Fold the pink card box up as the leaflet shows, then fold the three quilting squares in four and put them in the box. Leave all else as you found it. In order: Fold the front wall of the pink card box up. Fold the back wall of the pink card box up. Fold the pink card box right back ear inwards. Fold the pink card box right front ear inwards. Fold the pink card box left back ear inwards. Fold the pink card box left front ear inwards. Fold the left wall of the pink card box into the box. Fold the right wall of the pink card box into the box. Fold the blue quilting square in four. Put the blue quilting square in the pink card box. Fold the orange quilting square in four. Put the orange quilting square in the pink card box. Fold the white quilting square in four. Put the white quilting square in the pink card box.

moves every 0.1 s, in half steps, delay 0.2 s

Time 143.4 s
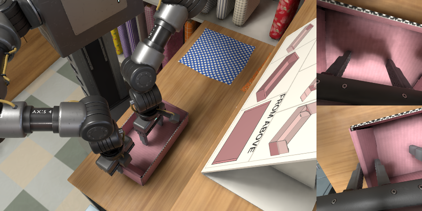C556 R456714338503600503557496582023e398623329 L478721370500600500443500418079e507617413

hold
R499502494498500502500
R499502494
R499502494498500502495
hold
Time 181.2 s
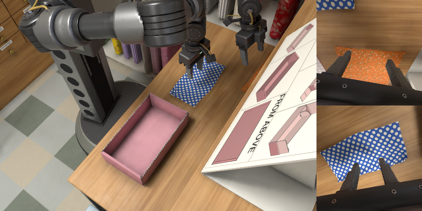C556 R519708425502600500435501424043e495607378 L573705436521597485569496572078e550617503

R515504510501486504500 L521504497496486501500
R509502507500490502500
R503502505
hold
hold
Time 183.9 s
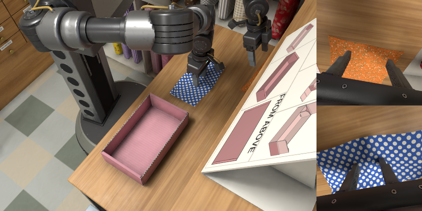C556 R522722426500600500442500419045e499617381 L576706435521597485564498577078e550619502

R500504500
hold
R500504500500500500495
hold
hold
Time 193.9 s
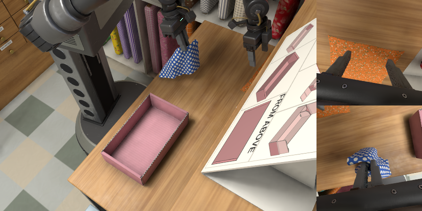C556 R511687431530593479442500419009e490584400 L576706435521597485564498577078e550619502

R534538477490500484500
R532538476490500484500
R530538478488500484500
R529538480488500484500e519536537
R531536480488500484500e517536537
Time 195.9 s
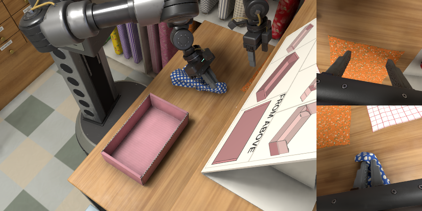C556 R536716413554575461442500419008e503615406 L576706436521597485563498577078e550618502

L500500500
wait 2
R500500502500500500510
R500500502500500500527 L500498502
R500502502 L498498502
R500502500500500500527
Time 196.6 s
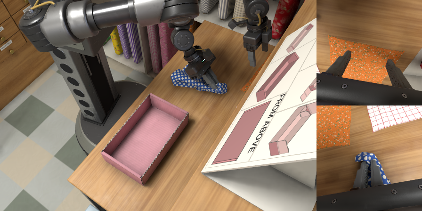C556 R536716413554575461442500419023e503615406 L576706436521597485564498577078e550618502

L498498500502500500500
R498500500500500500510 L498496500
R496494501 L496496501502500502500
R493486503502500502508 L496496501
R491474507503500507500 L497496504
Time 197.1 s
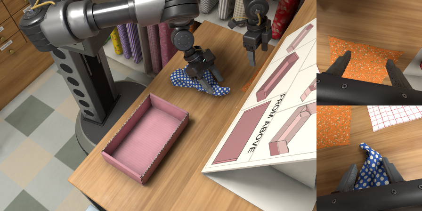C556 R536717413554575461442500419059e503615406 L576705435521597486564498577078e550617502

R487466508507500509503 L496496501
R482462509508500511500 L489494504502500502500
R480464509508500511500 L481492505
R476470509508500513500 L471490508503498505500
R475474506510500516500 L462490512503498507500
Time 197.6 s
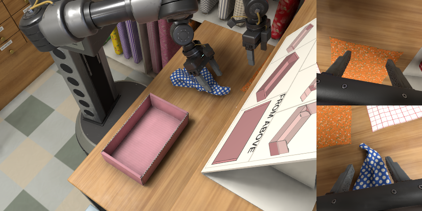C556 R533709415549580465442500419070e500607401 L574704436519597487564498577078e550616502

R469476503513500518500 L451490517505498509500
R462478500515500520500 L442488520505498509497
R454478499518500525500 L434488520507496509500
R451478501518500527500 L430486522507496509496e494474501
R450480498520500527500 L428486524508496511500e494472501
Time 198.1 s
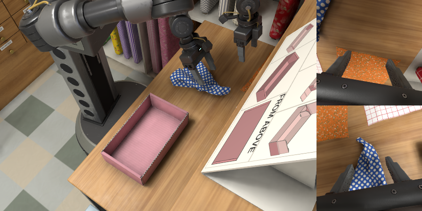C556 R526704416538589473442500419070e496600389 L564702440514598490562499578078e550614504

R448482498520500527500 L426484523508496511500e492470499
R446480496520500527500 L428484524506496511500e494474501
R448482496518500527500 L430486522506498511497e494478501
R454482497517500525500 L436488521506498511500e492474499
R458484498517500523500 L442490520507498509500e489470494
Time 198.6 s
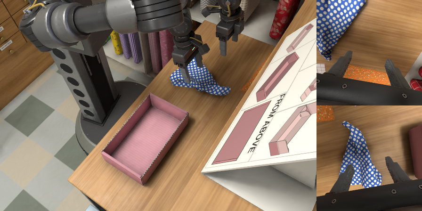C556 R512698415515598490442500419070e489596373 L545698446506600496560500580071e548607505

R464486499513500520500 L451490515505496507500e489472494
R470490498512500516500 L462492512503498507500
R484494500 L477496507
hold
R500500502500500502500 L500500502
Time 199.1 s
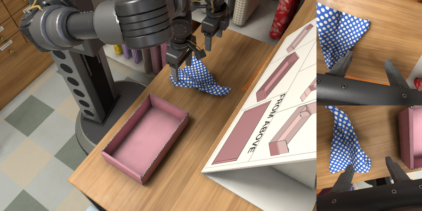C556 R504695415501600500442501419070e484596364 L534696449501600500558500581071e547603504

hold
hold
hold
R500504502500510500495 L500500500500492500497
R500508502500520500488 L500500502500484500500
R498510502500526500500e503504505 L502500502500476500500
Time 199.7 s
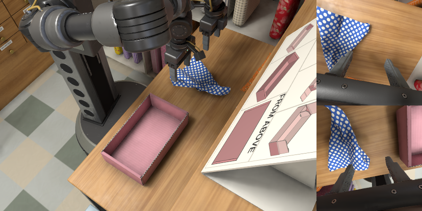C556 R504695415500600500442500419070e484597364 L534696449500600500558500581071e547603505

R497510504500530500493 L504498503500474500500
R497510504500532500500 L504498503500472500500
R497512504500534500492 L501498504500470500497
R497512504500536500500 L502498502500468500500
R495514503500538500492 L502498502500468500500
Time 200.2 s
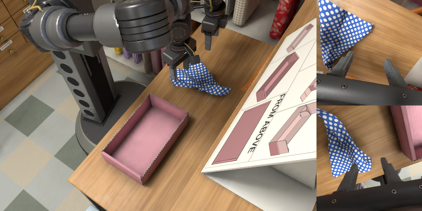C556 R503698415500600501424500435045e486598365 L534695449500600500541500591065e547604505

R495514505500540500500 L502498502500466500500
R495516503500540502492 L501498504500466500500
R497516506500540502500 L501498504500466500500e500498502
R497516504498540500493 L504498503500466500496e496488499
R495516505498540500500 L504498503500468500500
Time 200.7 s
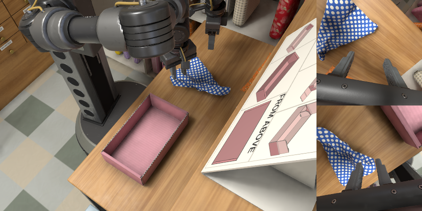C556 R502701416500600501407500462027e487602365 L534695450500600500514500599065e547604506

R493516503500540500495 L500498502500470500495
R495518503500538500500 L498498502500472500500
R497520504500536500495e507514505 L500500500500474500500
R499522508500536500500e509514507 L502502502500476500500
R499524508500538500497e509518505 L501504504500476500500
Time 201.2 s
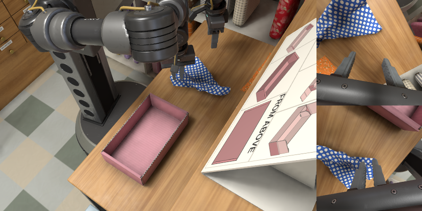C556 R501705417500600500400500494010e489606366 L534694450500600500488500599060e547603506

R500526510500542500500e511524506 L499504504500476500500
R500528510500542500495e513526510 L498504502500476500496
R504528513500538500500 L498506502500478500500
R504528513500534500500 L496506501500478500494
R504528511500528500500 L496508501500478500500e498496498
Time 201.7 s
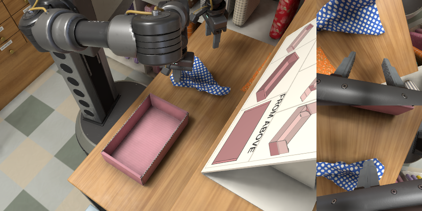C556 R501712419500600500404500527000e492611368 L534695450500600500469500595060e548605506

R503526509500520500500 L496508501498478500500e496494497
R503524509 L496508501500480500500e498496498
R501522506 L494508501500482500500e502506498
R501522506 L494510501500484500500e502506498
R501520504 L496512501500486500497
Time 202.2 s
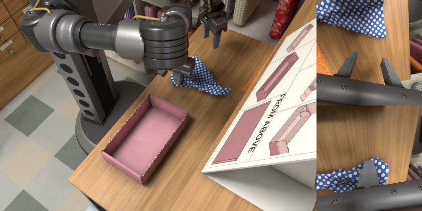C556 R502718421500600500410500543000e494617370 L533697450500600500451500587054e547605505

R501516504 L496510501500488500500
R501512504 L496510501500490500496
R498506502 L496510501
R496504499500502500500 L496510501500494502500
R492504497 L496510499
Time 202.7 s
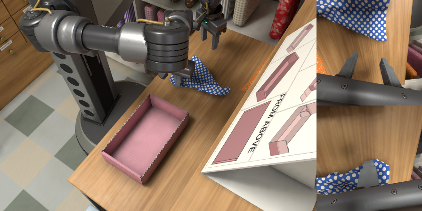C556 R502722422500600500410500543000e495620370 L532700450501600500443500582050e548607504

R491504495500504500500 L496512499500494500500
R487504492500504500500 L494512497
R483504489500506502500 L494512499500496500497
R482504487500506502500 L494510497500496500500
R480504485498508502500 L494512499
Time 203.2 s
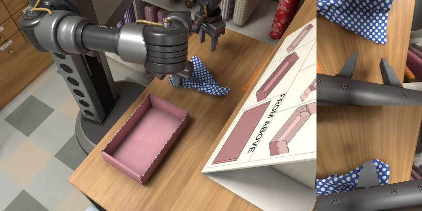C556 R500722421501600501411500546000e494620369 L530702450500600500440500580050e548609503

R478504485498508500500 L494512499500498500500
R476504482500510500500 L494512497500498500500
R474504482500510500500 L495510495500496500500
R476504482500510502500 L493510495
R476504484500510502500 L494508497
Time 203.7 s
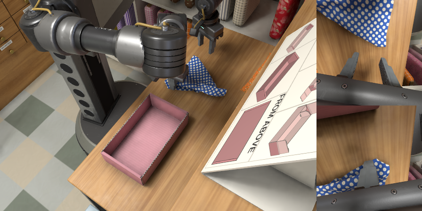C556 R496722418501600501414500552000e493620365 L529705450500600500438500579047e548611501

R480504485500508502500 L496508499500498500500
R482504485500508500500 L496508499
R486504488 L496506497500498500500
R489504492 L496504497
hold
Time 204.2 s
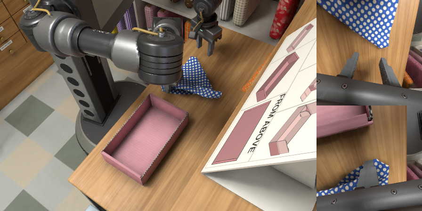C556 R491722414501600501418500558000e491621362 L528707449500600500437500577047e548613500

R496504497500502502500
hold
hold
R498496498498498500500 L496502497500504500497
R498488498498494500500 L492506497500508500496
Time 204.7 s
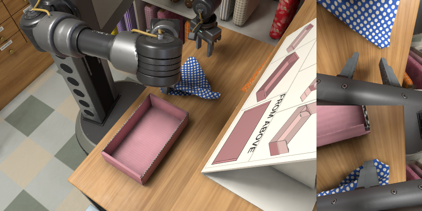C556 R490722414500600501419500558000e490621361 L528707449500600500436500577047e548613500

R501482496500492500500 L487510494500512500500
R503478496500490500510 L485510494500514500500
R505480495500488500500e493474495 L483512493500516500500
R507482495500484500530 L483512493500516500500
R509484493500478500500 L483514493500514500497
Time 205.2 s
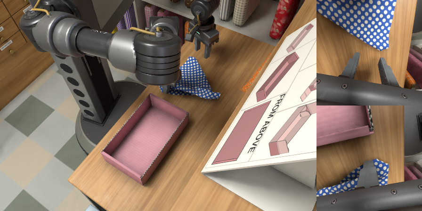C556 R490718413500600500416500554000e489617361 L525709448500600500443500582043e548614498

R511486494500476502527 L485514494500514500500
R511490494500480500500 L487516494500512500500
R511494496500486500500 L489516494500508500500
R508500499500492500500 L493520495500504500500
R508506501 L494522497500504500500
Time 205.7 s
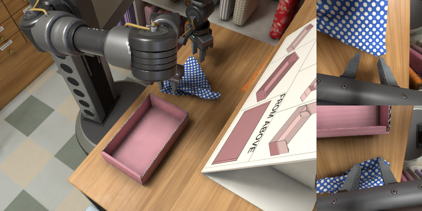C556 R493715411500600500408500538040e488614360 L521713446500600500453500588040e547617494

R506514503 L496526499
R504520503 L496528499
R504526503 L496528499
R504526503 L496526497
R504524503 L498524498500502500500
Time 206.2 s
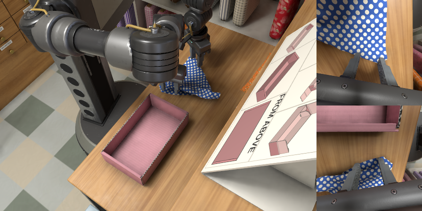C556 R494718412500600500407500537040e489617360 L520719446500600500455500589040e547622492

R504518503 L498518498
L498510500
hold
R500504500500500500495 L498510500500500502495
hold
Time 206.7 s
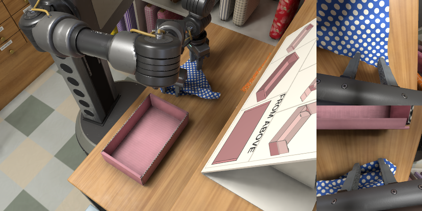C556 R495722412500600500407500537040e490620361 L520722445501600500455500590040e547624491

hold
L498510502502500500500
R502504500500500500495 L500510502502500500495
hold
hold
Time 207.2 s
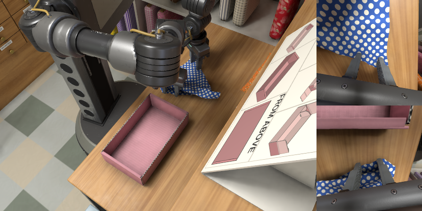C556 R495722412500600500407500537031e490620361 L520722445501600499455501589031e547624492

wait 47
R502504498500500500494 L500510502502500500494
hold
R500504500
R500504500
hold
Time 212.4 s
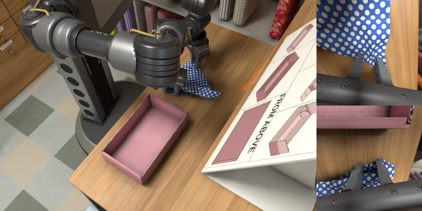C556 R495722412500600500407500537025e490620361 L520722445501600499455501589025e547624492

hold
R500504500500500500495 L500510502502500502494
hold
hold
hold
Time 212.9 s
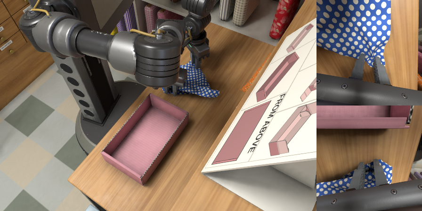C556 R495722412500600500407500537020e490620361 L520722445500600499455501589020e547624492

R500504498500500500495 L500510502502500500495
hold
L499510504
hold
R500504500500500500495 L499510504500500500494
R502504498 L500510502
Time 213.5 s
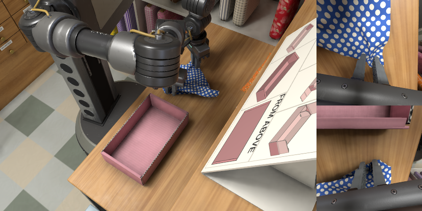C556 R495722412500600501407500537015e490620360 L520722445500600500455501589016e547624492

hold
hold
hold
R500504500498500500497 L500510502502500500496
hold
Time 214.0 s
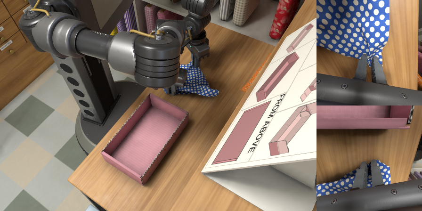C556 R495722412500600501407500537010e490620360 L520722445501600499455501589011e547624492

hold
hold
R500504500500500500495
hold
R502504498
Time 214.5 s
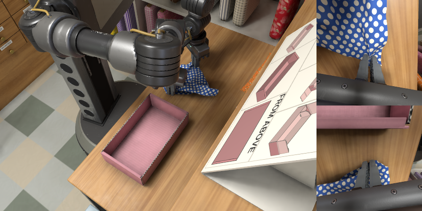C556 R495722412500600500407500537002e490620361 L520722445501600499455501589006e547624492

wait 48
R500504500
hold
hold
R502496498500502500500 L504502503e500494500
R502488498500506500500 L505494505e500488502
R504480499500508500500 L507486505502502500495e501482506
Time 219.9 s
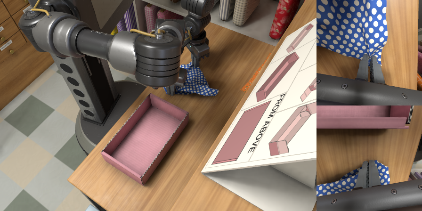C556 R495722412500600500407500537002e490620361 L520722445501600499455501589006e547624492

R502476498500508500500 L505478505
R504472499500508500500 L505472505500502500500
R504470499500508500500 L507468505
R504470499500508500500 L509468505
R507468497500508500500e490466499 L509466505500502500500
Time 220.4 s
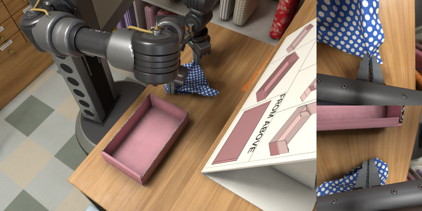C556 R496716412500600500409500542002e489615360 L521717446500600500456500590005e547619494

R509464495500508500500 L510464503
R511458496500508500500 L512458502
R513452496500508502500 L516454498
R517448492500508502500 L521448497
R522446491500508500500 L523446495500502500500
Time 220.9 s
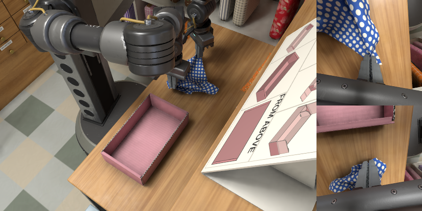C556 R498708411500600500412500548002e486607359 L524708447501600500457500590003e547612497

R524444489500508500500 L525442494
R526442490500506500500 L526442492e490454513
R526444490500506500500 L526444492
R526446490 L526446490
R524452487500504500500 L524452489
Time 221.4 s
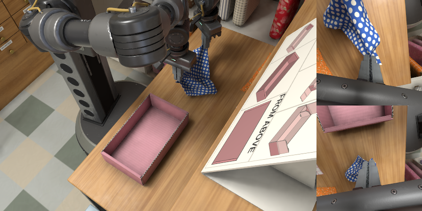C556 R503694409500600500415500553002e481597358 L529695446500600500458500591003e545602500

R524456487500504500500 L524454487e482460499
R526458486 L524458487e476452496
R526460486500502500500 L526460486e477456494
R529460484500502500500 L527460484
R527462482498504500500e487474506 L529462484
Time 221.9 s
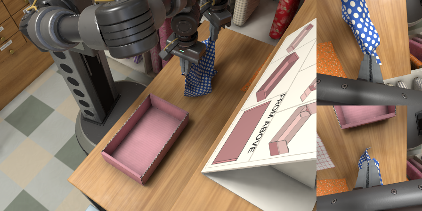C556 R509683406500600500417500556002e477591358 L535684443500600500458500591003e541592501

R529462482e489474508 L529462484
R527464482e489476508 L529464482
R527466484500502500500 L527466482
R525470483 L525470483
R522472485 L522472485
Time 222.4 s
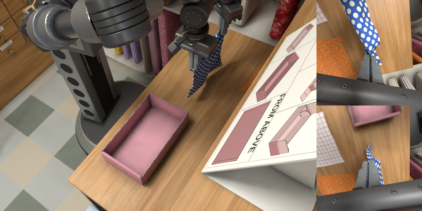C556 R516674402500600500418500557002e474585359 L542674439500600500458500591003e537588498

R520476487 L520476489
R516482490 L516480490
R509490495500502500500 L509488495
hold
hold
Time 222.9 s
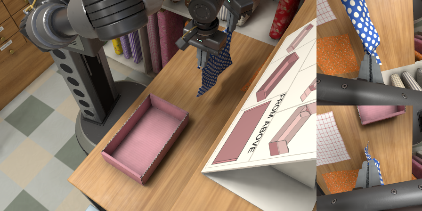C556 R521668398500600500418500558002e473583361 L547669436500600500458500591003e535585496

hold
hold
hold
hold
hold
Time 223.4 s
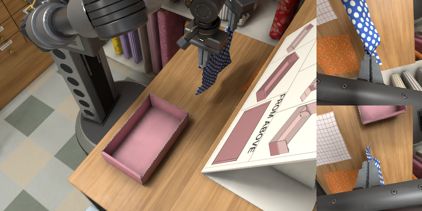C556 R521668398500600500419500559002e473583361 L547668436501600500458500591003e535585496

hold
hold
hold
hold
hold
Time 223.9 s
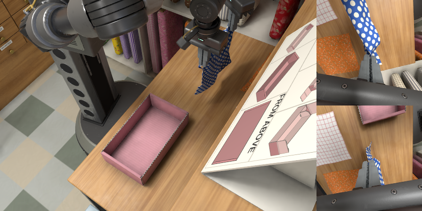C556 R521668398500600500419500559002e473583361 L547668436501600500458500591003e535585496

hold
hold
hold
hold
hold
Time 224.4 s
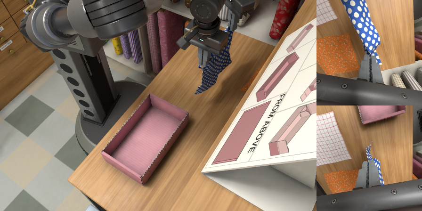C556 R521668398500600500419500559002e473583361 L547668436501600500458500591003e535585496

R509502493 L509504493
R518506487 L518506489
R527510482 L527510482
R530512478 L532510478
R532512476 L532512476
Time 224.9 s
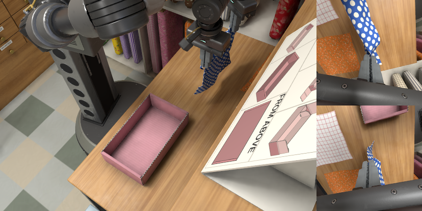C556 R524669396500600500419499558002e475584361 L551670433500600500458500591003e535587493

R532512476 L534512477
R532512478 L532514478500502500500
R529514480 L529514482
R522516485 L520516485
R514518490 L514516490
